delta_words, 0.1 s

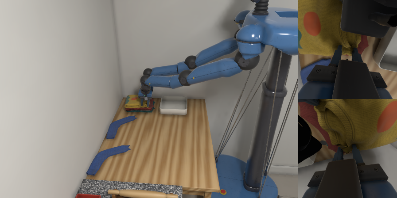R -58 875 1638, -11 97 22, -98 -14 12, 31. L -68 875 1513, -7 97 22, 99 10 -12, 34. Base. Camera 937, -2 48 88, 100 5 0

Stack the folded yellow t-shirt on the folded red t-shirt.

R right 4 down 6 tipright 1 open 8 L right 2 down 5 near 1 tipright 1 open 12 B500500500
